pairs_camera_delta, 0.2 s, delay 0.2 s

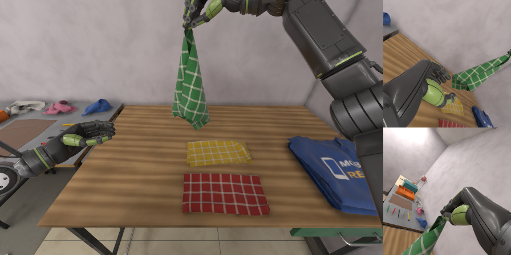R -9 -277 392, -68 39 62, -65 -70 -28, 0, tips 14 43 125, 22 49 125, 4 50 125, -13 47 121, -28 49 109. L -242 13 424, 96 -11 24, 26 59 -77, 34, tips 15 -22 124, 21 -71 126, 4 -71 125, -13 -72 122, -28 -74 109. Base. Head 0 36. Camera 1295, 0 -80 -60

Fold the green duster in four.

R: position x=-9 y=+20 z=-15 rotation rx=+1.3 ry=+3.6 rz=-11.2 thumb thumb_x=+3 thumb_y=+15 thumb_z=-6 index index_x=-1 index_y=-7 index_z=-3 middle middle_x=+0 middle_y=-3 middle_z=-2 ring ring_x=+0 ring_y=+0 ring_z=+0 little little_x=+0 little_y=+1 little_z=+0 | L: position x=+4 y=+8 z=+4 rotation rx=-0.1 ry=+0.3 rz=-0.4 grip=-1 thumb thumb_x=+0 thumb_y=+0 thumb_z=+0 index index_x=+0 index_y=-1 index_z=+0 middle middle_x=+0 middle_y=-1 middle_z=+0 ring ring_x=+0 ring_y=+0 ring_z=-1 little little_x=+0 little_y=+0 little_z=+0 | base forward=+0 left=+0 turn_left=+0.0 | head pan=+0.0 tilt=+0.1
